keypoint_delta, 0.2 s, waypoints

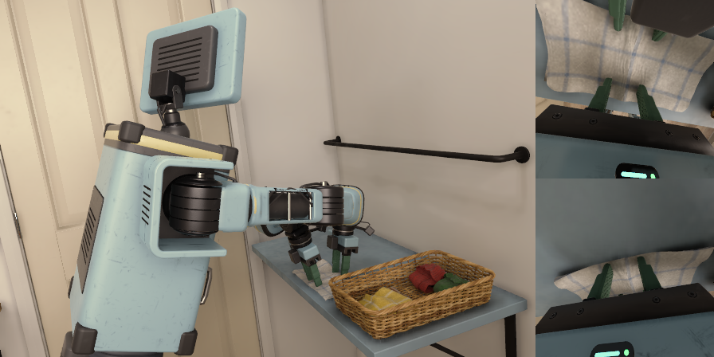R 156 537 1256, -18 98 -7, 35 0 -94, 42. L 73 536 1225, 20 98 7, 34 0 -94, 43. Base. Camera 1352, -2 17 98, 99 13 0

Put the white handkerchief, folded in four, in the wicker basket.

R500504500502500496499500505 L501504501496501504499501496 B500500500
